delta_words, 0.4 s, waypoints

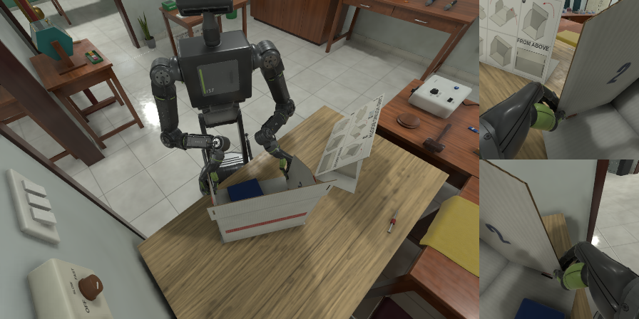R -153 870 461, 30 73 -62, -94 12 -32, 0, tips 16 46 121, 19 58 125, 4 59 125, -12 49 119, -28 54 109. L 185 873 534, 3 74 -67, -99 -9 -13, 0, tips 17 -44 122, 21 -56 125, 4 -56 124, -12 -53 122, -27 -53 108. Base. Camera 939, -4 80 59, 100 5 0

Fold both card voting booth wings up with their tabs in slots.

R left 1 down 2 tipaway 0t507534476i501478490m501489495r500500500l500500500 L down 1 tipaway 0t506466478i498521490m500510495r501506497l500500500 B500500500
